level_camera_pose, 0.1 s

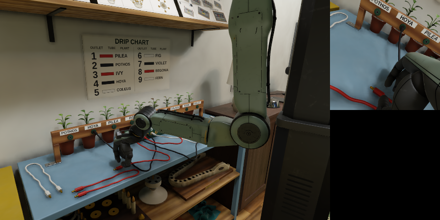R -175 459 762, -10 99 -9, -60 1 80, 11, tips 22 35 129, 24 77 131, 7 53 90, -14 49 80. Base. Camera 1263, 0 28 96, 100 -1 0
R456615441490599491440501580011t500500500i500500500m500500500r500500500 B500500500

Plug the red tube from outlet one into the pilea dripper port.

R456618440491599492435501576011t500501500
